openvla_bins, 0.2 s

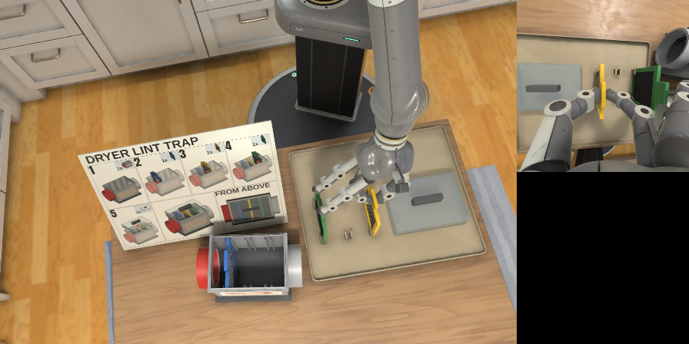R 257 54 1036, 3 66 75, -99 10 -5, 3, tips 0 -14 176, 30 123 159, 0 12 177, -30 122 159. Camera 1139, -10 -37 -92

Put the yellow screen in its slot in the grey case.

127 125 121 128 128 128 0 128 131 126 128 125 130 128 124 125 128 125 130
